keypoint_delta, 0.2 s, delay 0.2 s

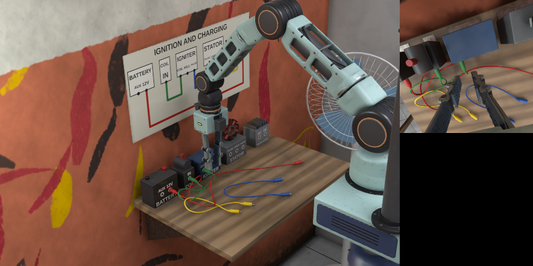R -1 901 1541, 0 100 0, 72 0 69, 27. Base. Camera 986, -2 46 89, 100 5 0

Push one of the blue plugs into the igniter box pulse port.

R564491474487500526512500474
